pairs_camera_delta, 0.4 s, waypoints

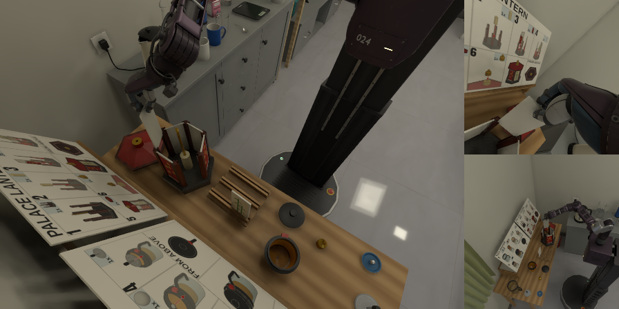R -223 -118 567, -13 53 84, -99 -11 -8, 0, tips 13 33 104, 20 45 105, 5 45 106, -9 36 47, -18 35 42. Base. Camera 732, 1 -54 -84

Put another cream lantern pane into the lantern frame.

position x=-1 y=+48 z=+72 rotation rx=+0.5 ry=+0.0 rz=+0.0 thumb thumb_x=+1 thumb_y=+13 thumb_z=-5 index index_x=-1 index_y=-6 index_z=-3 middle middle_x=+0 middle_y=-6 middle_z=-3 ring ring_x=+0 ring_y=+0 ring_z=+0 little little_x=+0 little_y=+0 little_z=+0 | base forward=+0 left=+0 turn_left=+0.0
